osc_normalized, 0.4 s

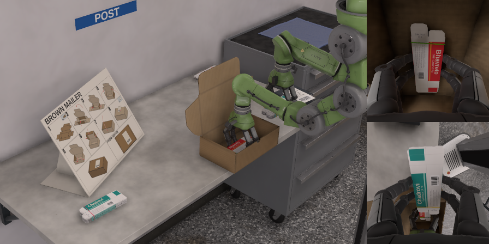R 294 -185 125, 1 0 -100, -87 49 0, 53, tips 19 -35 146, 18 34 146, -18 34 146, -18 -35 146. L 411 -22 23, 0 0 -100, 87 -49 0, 54, tips 19 34 146, 18 -36 146, -18 -35 146, -18 35 146. Base. Camera 188 1714 1161, 21 -83 -51, -97 -25 0

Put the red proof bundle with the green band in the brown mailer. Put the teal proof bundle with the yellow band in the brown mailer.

[0.000, 0.000, 0.000, 0.000, 0.000, 0.000, 0.40, 0.000, 0.000, 0.000, 0.000, 0.000, 0.000, 0.000, 0.000, 0.000, 0.000, 0.000, 0.000, 0.000, 0.000, 0.000, 0.000, 0.000, 0.000, 0.02, 0.000, 0.046, 0.004, 0.000, -0.047, 0.004, 0.000, -0.047, 0.004, 0.000, 0.050, 0.004, 0.000, 0.000, 0.000]
